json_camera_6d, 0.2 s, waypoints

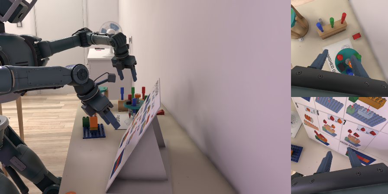R -111 85 970, 45 72 53, 58 21 -79, 44. L -86 -95 1465, 19 79 59, 89 12 -45, 66. Base. Camera 473, 2 -97 -24
{"right": {"position": [-0.111, 0.085, 0.970], "rotation": [0.674, -0.664, 0.325, 0.583, 0.208, -0.785], "gripper": 0.044}, "left": {"position": [-0.086, -0.095, 1.465], "rotation": [0.425, -0.606, 0.672, 0.885, 0.124, -0.448], "gripper": 0.066}, "base": [0.000, 0.000, 0.000]}

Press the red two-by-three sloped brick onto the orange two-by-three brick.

{"right": {"position": [-0.111, 0.084, 0.969], "rotation": [0.674, -0.664, 0.325, 0.583, 0.208, -0.785], "gripper": 0.044}, "left": {"position": [-0.016, -0.086, 1.519], "rotation": [0.677, -0.572, 0.462, 0.658, 0.190, -0.729], "gripper": 0.066}, "base": [0.000, 0.000, 0.000]}
